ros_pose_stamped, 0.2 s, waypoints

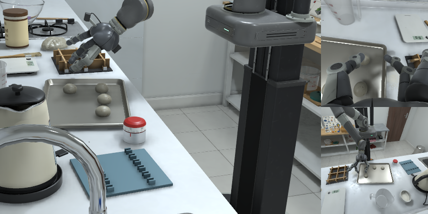R 608 -126 93, 73 -17 -66, -19 -98 4, 54, tips 0 -40 176, 30 125 157, 0 37 178, -30 125 157. Camera 1006 1550 643, -36 -85 -38, -93 38 4
pose: {position: {x: 0.6077, y: -0.1264, z: 0.0932}, orientation: {x: 0.909, y: -0.078, z: 0.406, w: 0.059}}
gripper: {position: 0.0540}
thumb: {thumb_x: 0.0000, thumb_y: -0.0399, thumb_z: 0.1758}
index: {index_x: 0.0303, index_y: 0.1248, index_z: 0.1566}
middle: {middle_x: 0.0000, middle_y: 0.0374, middle_z: 0.1779}
ring: {ring_x: -0.0303, ring_y: 0.1246, ring_z: 0.1570}

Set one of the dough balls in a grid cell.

pose: {position: {x: 0.6188, y: -0.0949, z: 0.0778}, orientation: {x: 0.905, y: -0.081, z: 0.413, w: 0.058}}
gripper: {position: 0.0541}
thumb: {thumb_x: 0.0000, thumb_y: -0.0400, thumb_z: 0.1757}
middle: {middle_x: 0.0000, middle_y: 0.0374, middle_z: 0.1778}
ring: {ring_x: -0.0303, ring_y: 0.1252, ring_z: 0.1570}
